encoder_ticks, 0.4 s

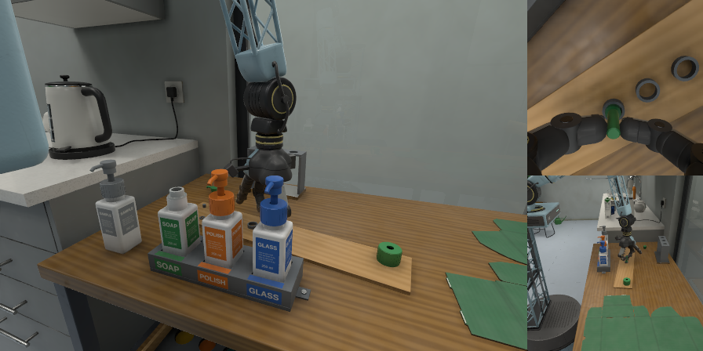R joints -9 56 -12 110 37 17 -78, 658 -13 40, 1 0 -100, 71 71 1, 10, tips 0 -19 158, 30 119 162, 0 14 160, -30 125 157. Torso joints 644. Base. Camera 130 -193 339, 89 33 -32, 35 -94 0
1946,2689,1907,3297,2466,2245,1157,10,0,-19,158,30,119,162,0,14,160,-30,125,157,644,0,0,2048

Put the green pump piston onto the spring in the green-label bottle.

1915,2584,1871,3348,2440,2333,1173,0,0,-14,155,30,112,168,0,5,155,-30,113,166,644,0,0,2048
